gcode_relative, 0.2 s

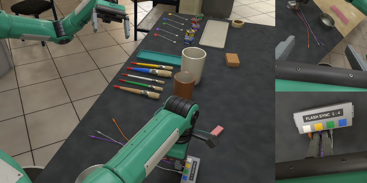R 676 -314 25, 7 -5 -100, -56 -83 0, 6. L 553 104 276, -9 -90 -43, -94 -7 34, 110. Camera 441 -745 676, 19 76 -62, 97 -24 0

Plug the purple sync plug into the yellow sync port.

T1 G91 G1 X2.7 Y-2.2 Z0.3 A0.0 B0.0 C0.0 S0.0
